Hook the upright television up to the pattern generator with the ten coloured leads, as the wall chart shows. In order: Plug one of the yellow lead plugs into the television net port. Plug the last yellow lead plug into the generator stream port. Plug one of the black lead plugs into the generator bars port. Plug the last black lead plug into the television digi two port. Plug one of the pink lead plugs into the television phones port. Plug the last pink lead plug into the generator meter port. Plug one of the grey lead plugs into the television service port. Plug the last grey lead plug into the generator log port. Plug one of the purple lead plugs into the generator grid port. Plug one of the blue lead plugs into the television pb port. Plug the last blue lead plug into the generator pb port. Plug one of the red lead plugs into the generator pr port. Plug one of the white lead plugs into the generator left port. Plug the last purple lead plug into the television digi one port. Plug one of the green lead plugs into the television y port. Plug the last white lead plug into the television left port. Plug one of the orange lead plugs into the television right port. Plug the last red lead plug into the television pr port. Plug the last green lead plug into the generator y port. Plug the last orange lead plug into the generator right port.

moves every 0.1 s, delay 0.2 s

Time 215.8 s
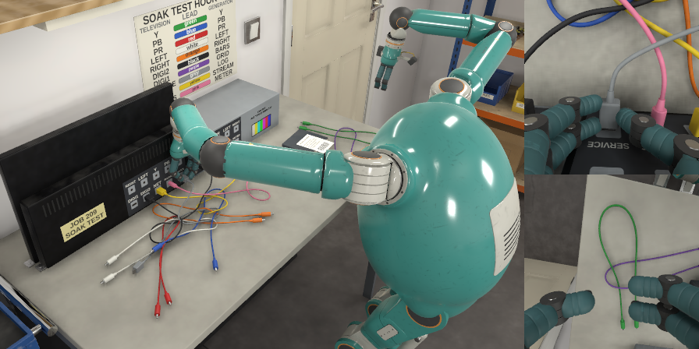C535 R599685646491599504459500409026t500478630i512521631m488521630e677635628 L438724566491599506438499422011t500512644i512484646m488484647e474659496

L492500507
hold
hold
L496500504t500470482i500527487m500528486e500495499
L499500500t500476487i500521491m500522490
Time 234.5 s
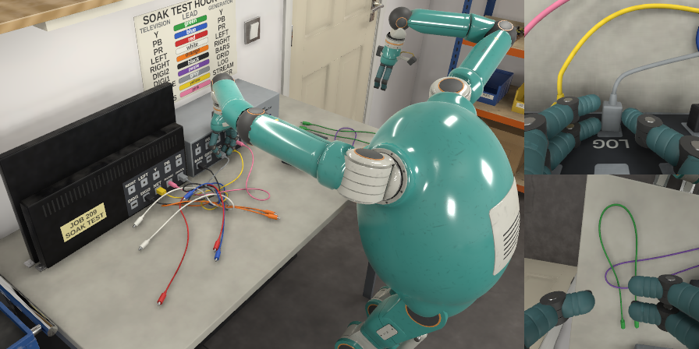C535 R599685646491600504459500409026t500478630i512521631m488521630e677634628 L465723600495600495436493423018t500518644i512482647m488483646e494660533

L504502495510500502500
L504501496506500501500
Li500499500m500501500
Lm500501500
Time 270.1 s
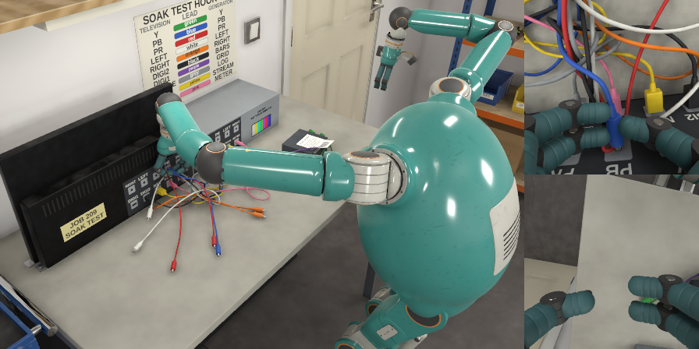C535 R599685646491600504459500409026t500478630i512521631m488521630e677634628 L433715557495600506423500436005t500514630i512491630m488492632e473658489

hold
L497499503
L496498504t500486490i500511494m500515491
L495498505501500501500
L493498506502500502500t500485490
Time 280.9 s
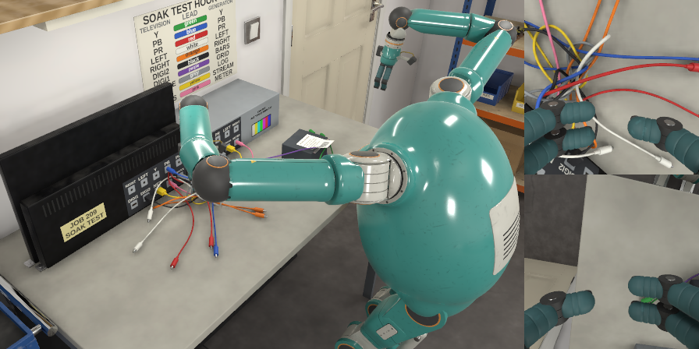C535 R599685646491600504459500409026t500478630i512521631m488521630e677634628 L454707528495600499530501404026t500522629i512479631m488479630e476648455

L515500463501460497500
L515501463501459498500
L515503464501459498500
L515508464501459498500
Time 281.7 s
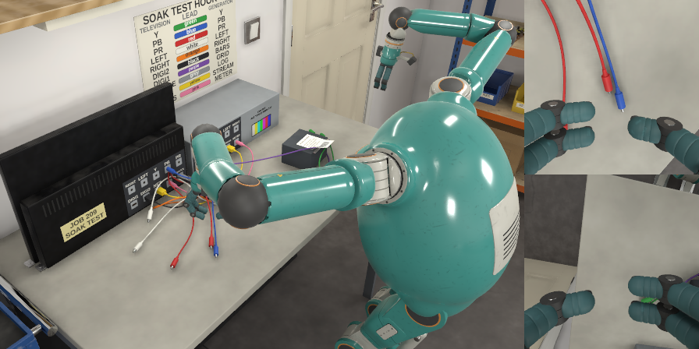C535 R599685646491600504459500409026t500478630i512521631m488521630e677634628 L468712497500600500600500493026t500522629i512479631m488479630e493639428

L500516499
hold
hold
hold
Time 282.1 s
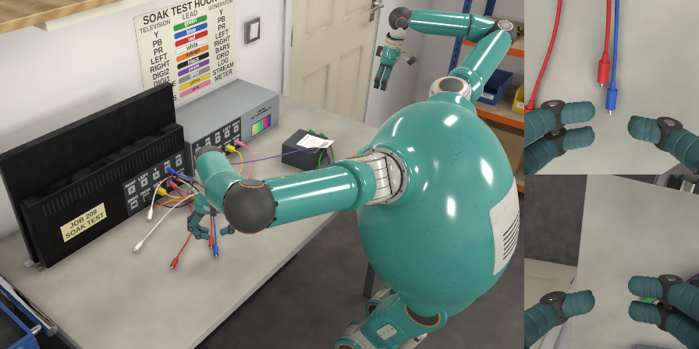C535 R599685646491600504459500409026t500478630i512521631m488521630e677634628 L469720495500600501599500512026t500522629i512479631m488479630e493640427

L500510497499501504500t500498500i500501500
L501521494499502508500t500495499i500503499m500502499
L502525493499503509500t500498500i500501500m500501500
L501524493499503508500t500497499i500502499m500503499
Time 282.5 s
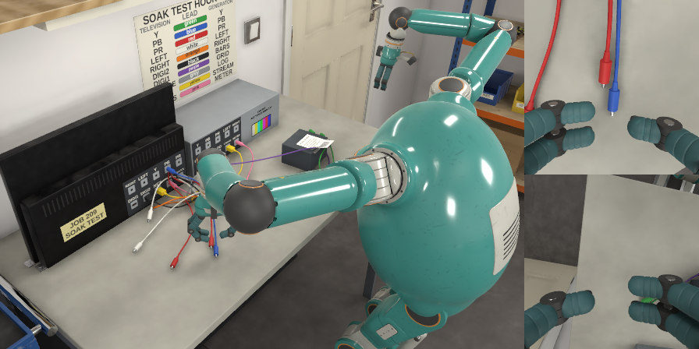C535 R599685646491600504459500409026t500478630i512521631m488521630e677634628 L469724493495600500599505511023t500520629i512480630m488479630e493640427

L501520496500502505500t500495497i500504498m500504498
L501517499t500493497i500505498m500505498
L500511500t500502501i500501501m500501501
L500507500500499500500t500502502i500500501m500500501
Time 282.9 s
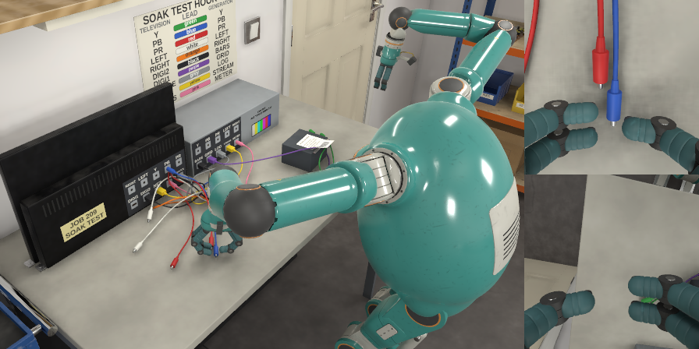C535 R599685646491600504459500409026t500478630i512521631m488521630e677634628 L469733492487599500599513507014t500514627i512483629m488483629e492642427

L503504500500495500500t500503503i500500502m500500502
L508502501500490499500t500499500i500501500m500501500
L511500502500486499500t500496499i500504499m500504499
L511500502500485500500t500502501i500501500m500501500
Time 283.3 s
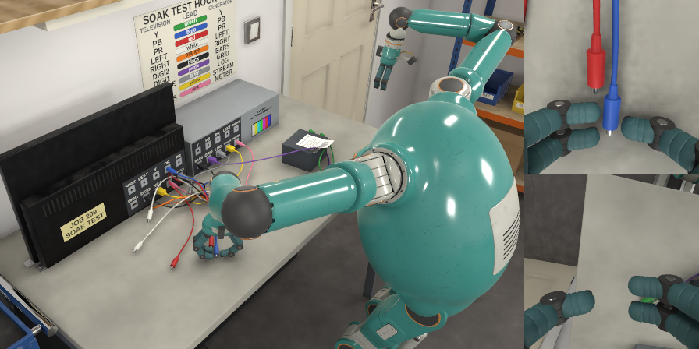C535 R599685646491600504459500409026t500478630i512521631m488521630e677634628 L470735492487599499598513515015t500516628i512484630m488483630e492644428

L510500503500485500500i500500501m500500501
L509500504500486500500e496501505
L505500506500491499500e495501506
L500501508i500499500
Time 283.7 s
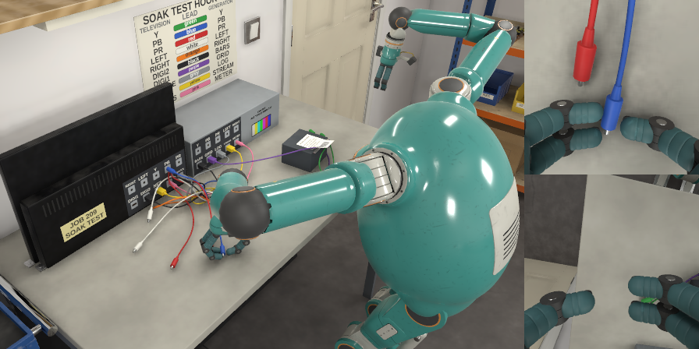C535 R599685646491600504459500409026t500478630i512521631m488521630e677634628 L475735493487599496592513536014t500516628i512485631m488485630e490644429

L497501508t500502502
L496502508
hold
hold
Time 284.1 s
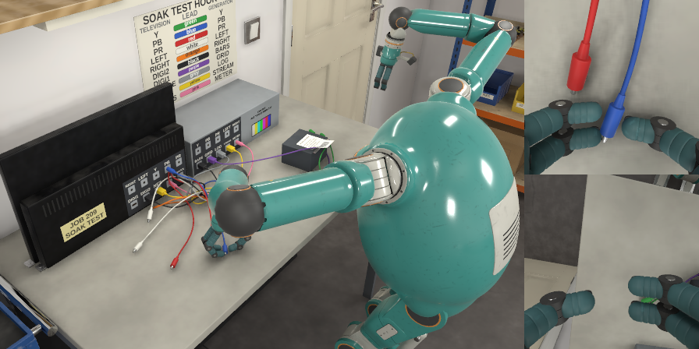C535 R599685646491600504459500409026t500478630i512521631m488521630e677634628 L474735496488599496591512538015t500517629i512484631m488484631e488646432

hold
Lt500496501i500505500m500505500
L499502501
Lt500496501i500505500m500502500
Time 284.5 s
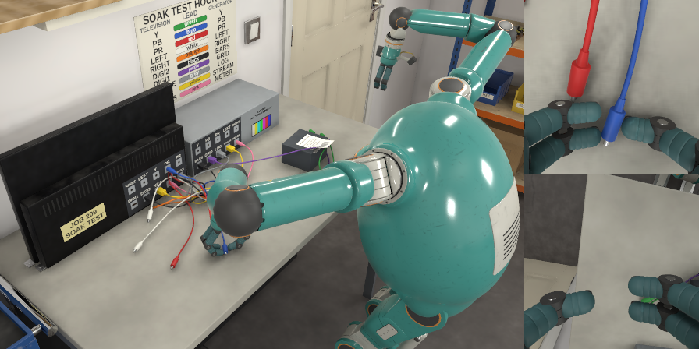C535 R599685646491600504459500409026t500478630i512521631m488521630e677634628 L474735497488599496592512538015t500516629i512484631m488484631e488646432

L499502500t500503501i500505500m500499500
Lt500500499i500502498m500503498
Lt500497498i500504497m500506497
Lt500494497i500505496m500508496
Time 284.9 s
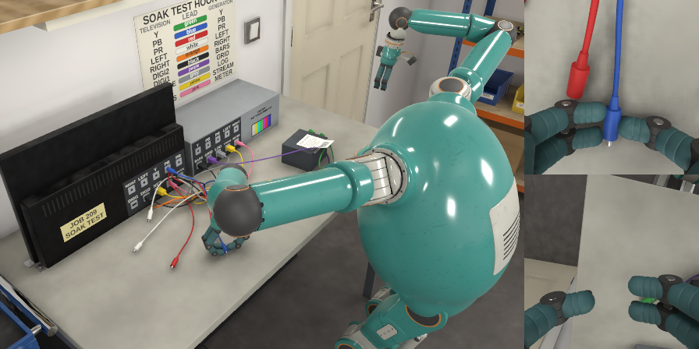C535 R599685646491600504459500409026t500478630i512521631m488521630e677634628 L474735497488599496591512538010t500514628i512489631m488486631e488646432

Li500504498
Lt500494498i500505498m500506498
hold
hold
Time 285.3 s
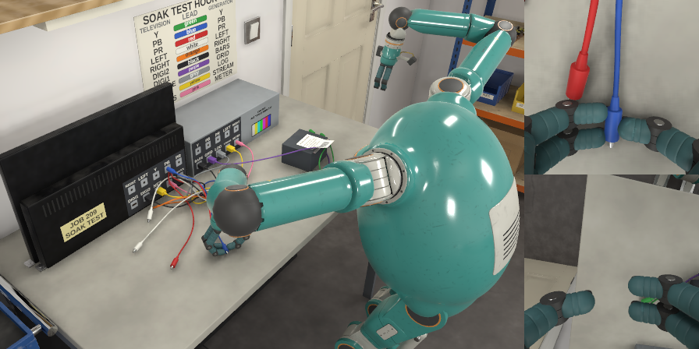C535 R599685646491600504459500409026t500478630i512521631m488521630e677634628 L474735497488599496592512538008t500513628i512489630m488488630e488646432

L503500496
L507500493t500496498i500504498m500505498
L506500495t500499499i500501499m500502499
Lt500501500i500499500m500499500
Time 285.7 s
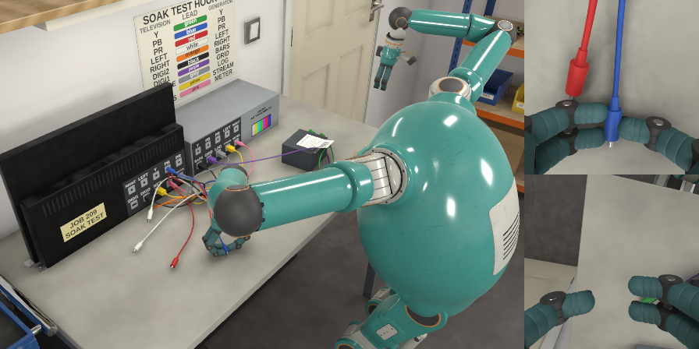C535 R599685646491600504459500409026t500478630i512521631m488521630e677634628 L475735496488599496592513538007t500513628i512489630m488488631e489646431

Lt500502500i500498500m500498500
Lt500502500i500498500m500498500
hold
Lt500501500
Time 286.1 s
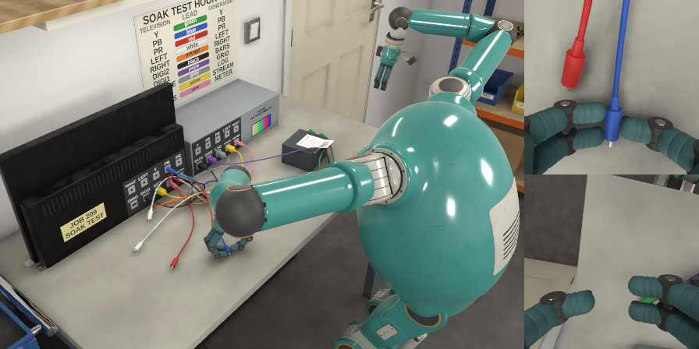C535 R599685646491600504459500409026t500478630i512521631m488521630e677634628 L476735495488599496592513538011t500515628i512487630m488486631e489645431

L498500503
L497500506t500496502i500504501m500505500
L498501505i500505500
L499502502t500498501i500505500m500505500
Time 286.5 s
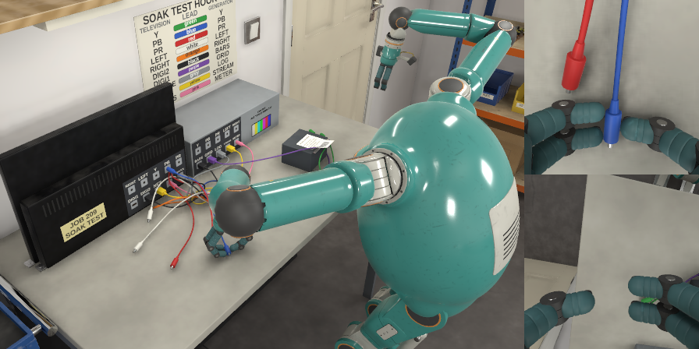C535 R599685646491600504459500409026t500478630i512521631m488521630e677634628 L475735496488599496592512538011t500515628i512487631m488486631e488646432

Li500502498m500502498
Lt500497498i500504497m500504497
Lt500494497i500506496m500506496
Lt500494497
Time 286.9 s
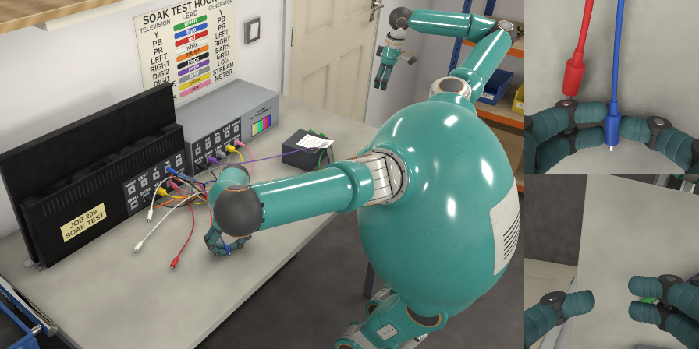C535 R599685646491600504459500409026t500478630i512521631m488521630e677634628 L475735497488599496592512538008t500514628i512488631m488488631e488646432

L500500500t500493496i500507496m500506496
L500492499t500490495i500509495m500509495
L500482499500501501500
L500471500500506501500t500492496i500507496m500507497
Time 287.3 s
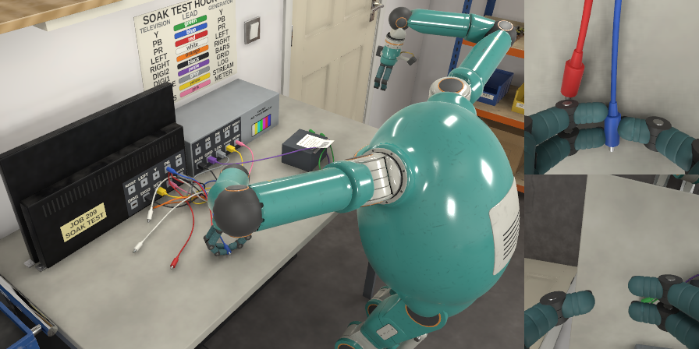C535 R599685646491600504459500409026t500478630i512521631m488521630e677634628 L475734497488599496592512538007t500513628i512489630m488489630e488646432

L500464501500513500500
L500458504500524499500
L500456509500533499500
L499460520500537499500i500508496
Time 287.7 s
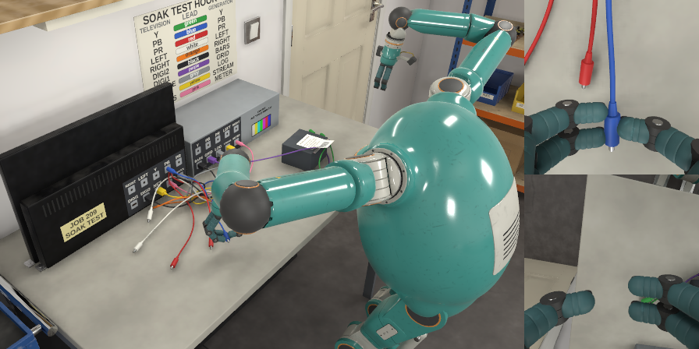C535 R599685646491600504459500409026t500478630i512521631m488521630e677634628 L475719498488599498597512519007t500513628i512489630m488489630e492640428

L500467531500538498500t500491495i500509495m500508495
L500480540500538498500t500492496i500508496m500508496
L499490546500538499500t500493496i500507496m500507496e474510536
L499496548499538499500m500507497e474510542
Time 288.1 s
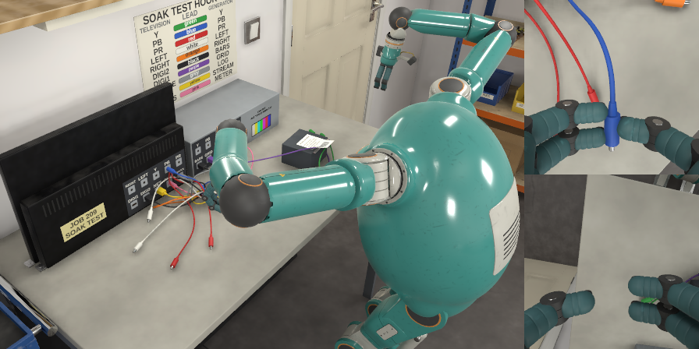C535 R599685646491600504459500409026t500478630i512521631m488521630e677634628 L475706510492600504593509465007t500513628i512489630m488489630e488640434

L500499548499537499500
L501500549499538499500
L500501548499538500500
L500500548499538500500
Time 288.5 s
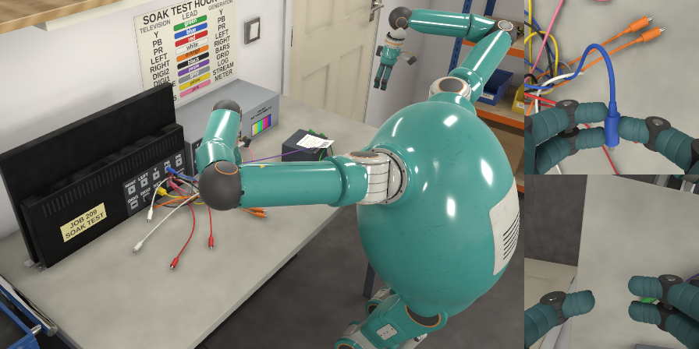C535 R599685646491600504459500409026t500478630i512521631m488521630e677634628 L475705530498600506561506421007t500513628i512489630m488489631e477646453

L500500548499538500500
L500500548499538500500
L499500548499538501500t500492496i500508496m500507496e498505552
L499501548499537501500t500491495i500509495m500508495e502503552
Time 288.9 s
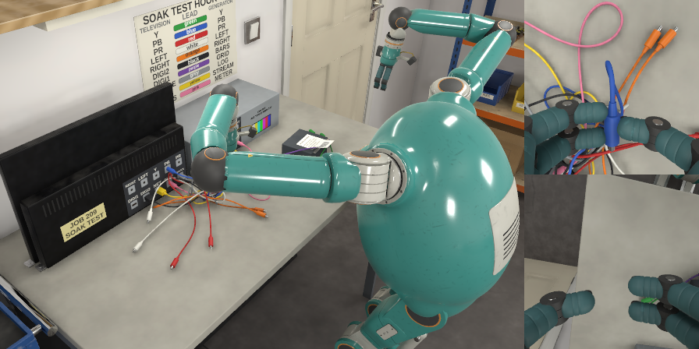C535 R599685646491600504459500409026t500478630i512521631m488521630e677634628 L474705551502600503508503400007t500513628i512489630m488489631e473651475

L498503547499537501500t500490494i500510495m500509495e506504552
L495506546499536502500t500489494i500510494m500510495
L491510543500533502500
L487515537500522501500
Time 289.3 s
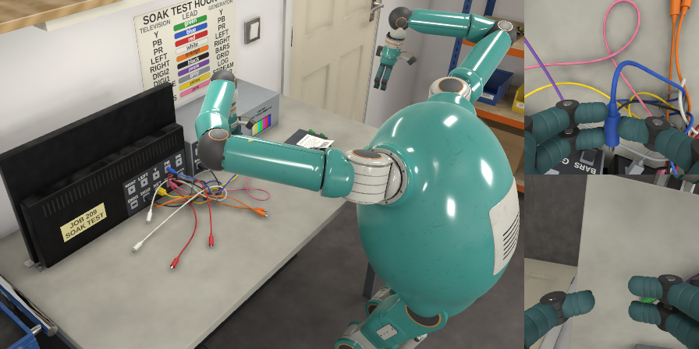C535 R599685646491600504459500409026t500478630i512521631m488521630e677634628 L473706571503600499455501410006t500513628i512489630m488489630e475652498

L484517529500510501500
L483517520
L485515514
L491510507t500491495i500509495m500508496
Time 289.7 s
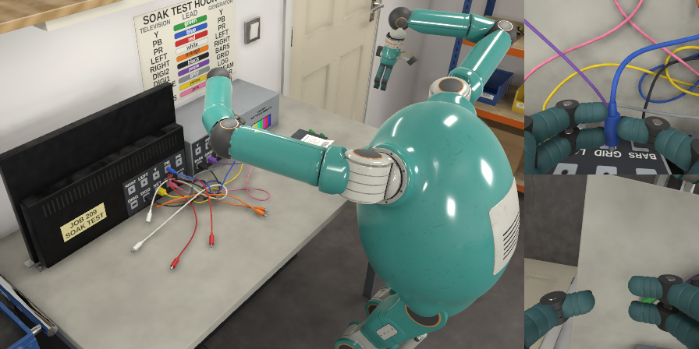C535 R599685646491600504459500409026t500478630i512521631m488521630e677634628 L467712584503600498438500422006t500512628i512489630m488489631e480657513

Lt500493496i500507496m500506496
hold
hold
Lm500507497
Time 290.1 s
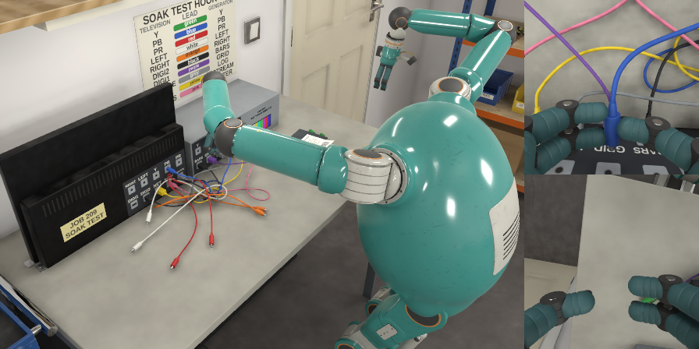C535 R599685646491600504459500409026t500478630i512521631m488521630e677634628 L464715586502600498438500422007t500513628i512489630m488489630e481658515

hold
L498500502
L495500505501501501500
L493499507501502501500
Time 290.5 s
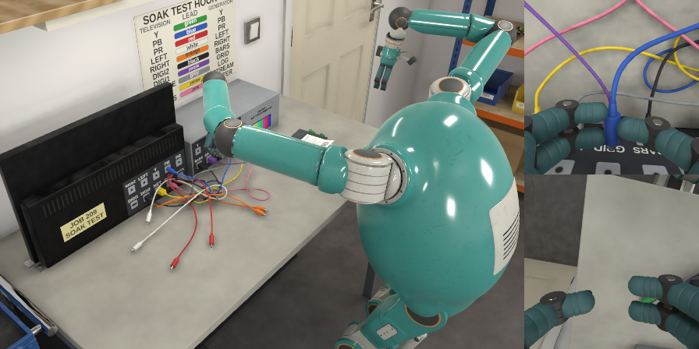C535 R599685646491600504459500409026t500478630i512521631m488521630e677634628 L464715586502600498438500422007t500513628i512489630m488489631e481658516

L492499507
L493500507500501500500
L494501505
L496501504
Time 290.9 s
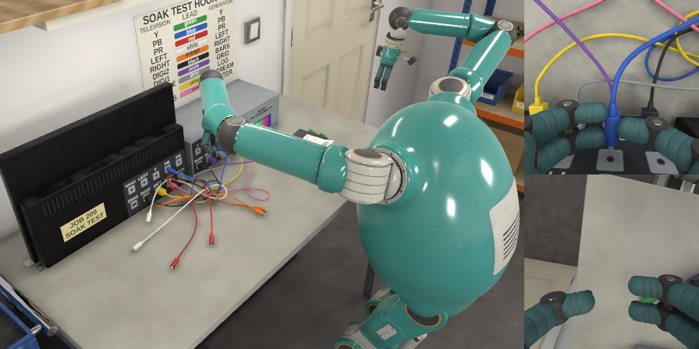C535 R599685646491600504459500409026t500478630i512521631m488521630e677634628 L461715589501600499436500423007t500513628i512489630m488489631e483658519

L496500503500500501500
L497500503
L497500503
L497500503t500492496i500508496m500507496
